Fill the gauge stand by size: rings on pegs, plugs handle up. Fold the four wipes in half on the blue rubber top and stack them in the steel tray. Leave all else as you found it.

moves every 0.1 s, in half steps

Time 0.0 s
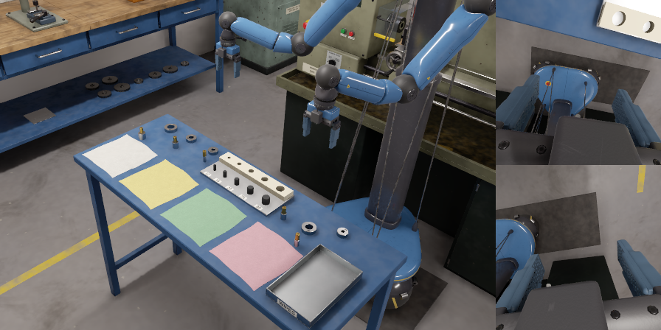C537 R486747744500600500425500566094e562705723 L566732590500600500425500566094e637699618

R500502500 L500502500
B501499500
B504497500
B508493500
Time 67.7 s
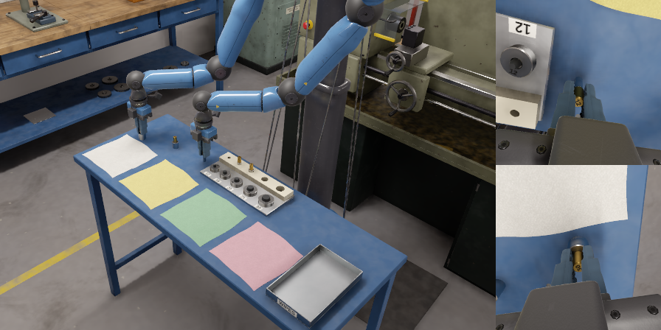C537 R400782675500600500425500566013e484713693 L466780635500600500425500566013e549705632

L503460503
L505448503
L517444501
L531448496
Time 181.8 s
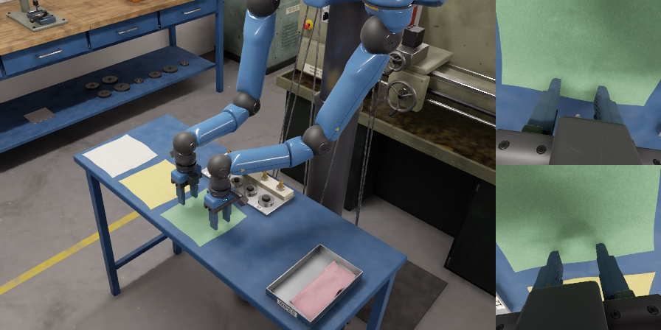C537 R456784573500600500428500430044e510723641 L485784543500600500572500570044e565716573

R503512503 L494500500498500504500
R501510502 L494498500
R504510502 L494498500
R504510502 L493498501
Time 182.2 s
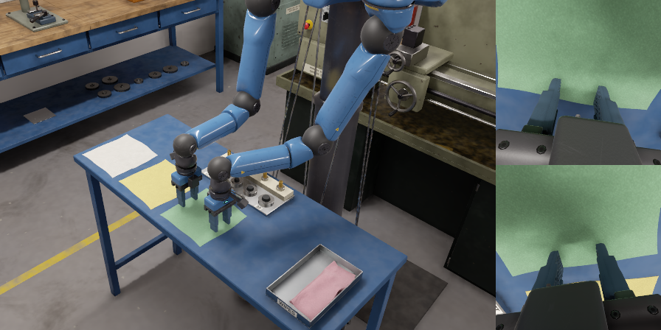C537 R456786573500600500429500430044e510723641 L485787543500600500572500570044e565716573

R503510503 L493496501
hold
L492488499
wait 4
R504504505 L489486499
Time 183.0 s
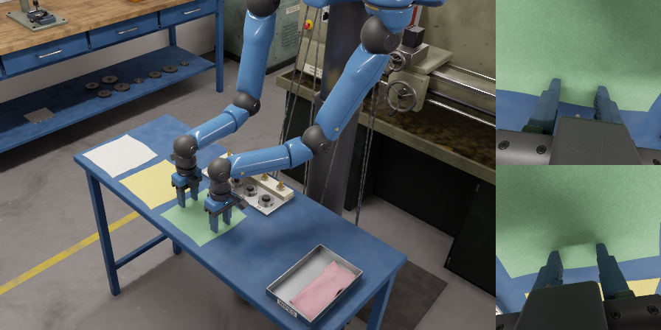C537 R456787573500600500429500430044e510723641 L485788543500600500572499570044e565716573

hold
R501502504
hold
L492486499
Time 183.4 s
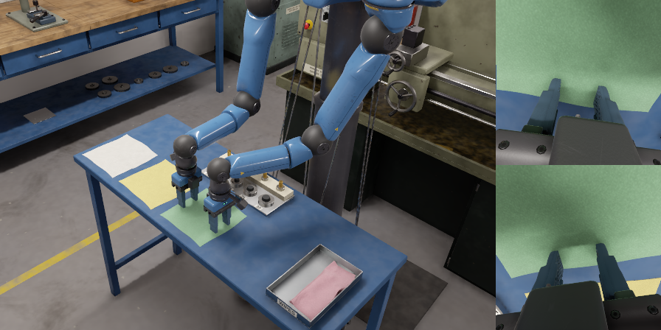C537 R456787573500600500429500430044e510723641 L485787543500600500572499570044e565716573

hold
R504504502 L492488499
R504508502 L492490499
R503508503 L492490499
R501508502 L489490499
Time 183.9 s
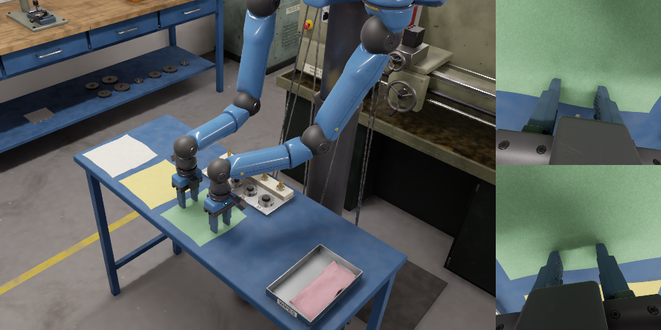C537 R456788573500600500429500430044e510723641 L485788543501600500572499570044e565716573

hold
R503504503 L492488499498500507500
R503504503
hold
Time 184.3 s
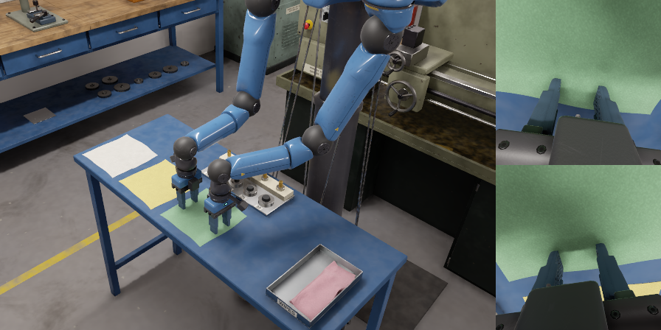C537 R456789573500600500429500430044e510723641 L485788543500600500571500570044e565716573

hold
hold
L489488499
hold
R503504503 L490488501
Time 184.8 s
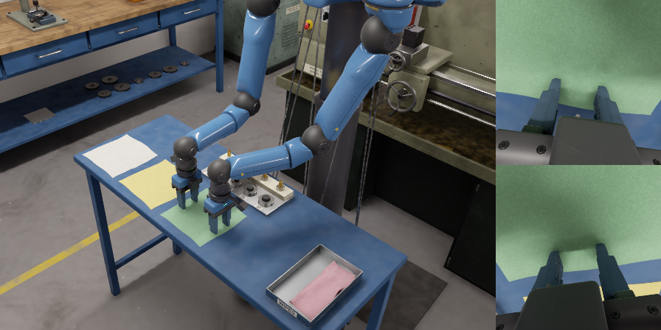C537 R456789573500600500429500430044e510723641 L484789543500600500571500570044e565716573

hold
hold
hold
R501504502500500500494 L490488498498500504494
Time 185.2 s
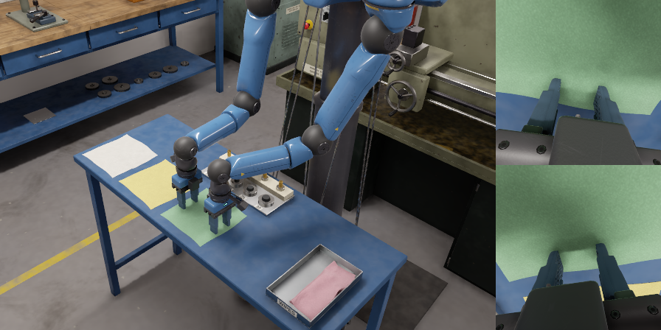C537 R456789573500600500429500430044e510723641 L485789543500600500571500570044e565716573

hold
L489488499
L487488498498500507500
hold
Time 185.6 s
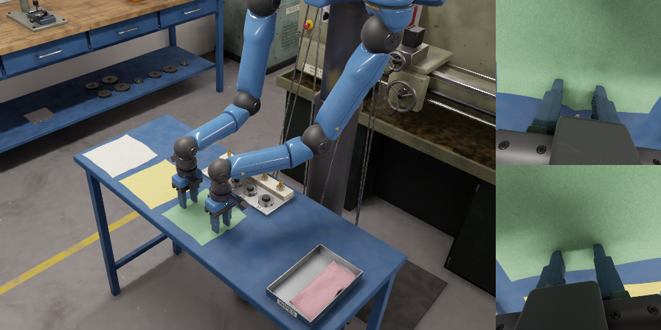C537 R456789573500600500429500430038e510723641 L485789544501600500571500570039e565716573

L483488496
R500504500500500500496 L482488495500500506495
hold
hold
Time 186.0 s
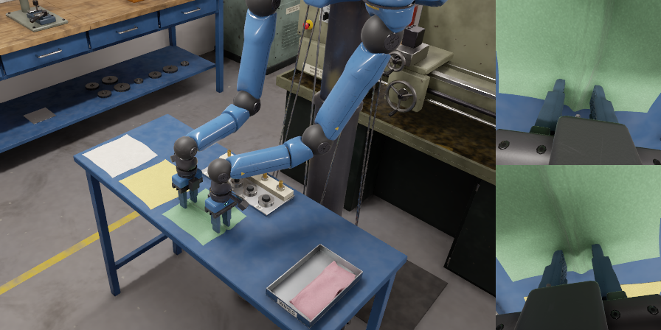C537 R456789573500600500428500430034e510723641 L486789544501600500571499570034e565716573

hold
R500504500500500500494 L479488494499500508494
hold
hold
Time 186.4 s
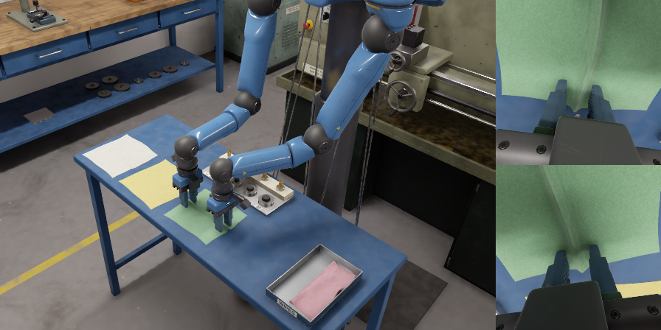C537 R456789574500600500428499430028e510723641 L487789544502600500571499570030e566716573

L468488491
R499504498 L488492495498500504500
hold
hold
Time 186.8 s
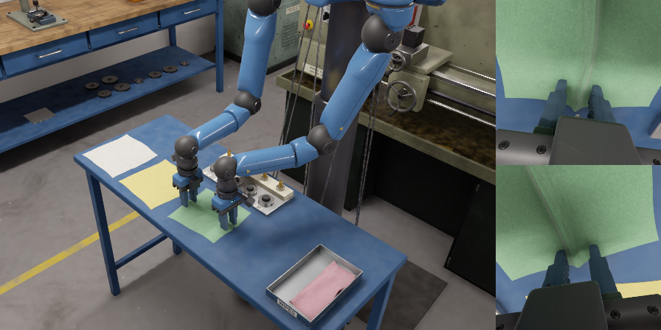C537 R456788574500600499429499430028e510723641 L492789546504600499571498570030e569718575

hold
L453494480
L493502495500500500500
hold
